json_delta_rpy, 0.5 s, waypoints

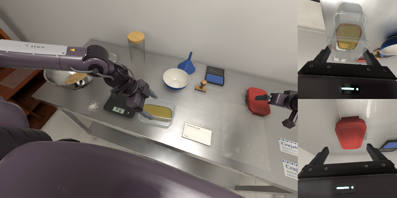R 629 -411 988, 59 -4 -81, 2 100 -3, 110. L 390 103 1028, 9 -61 -79, 99 14 0, 90. Camera 123 23 1511, 52 19 -83, 34 -94 0

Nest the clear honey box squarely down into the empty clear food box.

{"right": {"position": {"x": 16.9, "y": 14.5, "z": -14.9}, "rotation": {"roll": 1.6, "pitch": 0.7, "yaw": 0.8}}, "left": {"position": {"x": 0.1, "y": -0.1, "z": 0.8}, "rotation": {"roll": -0.1, "pitch": 0.0, "yaw": 0.1}, "grip": 0.76}}
